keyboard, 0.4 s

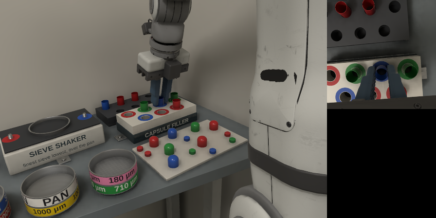R -21 246 616, -15 97 21, 83 0 56, 19. Camera 305, -2 41 91, 100 5 0

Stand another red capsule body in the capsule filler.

> a1 r4 z15
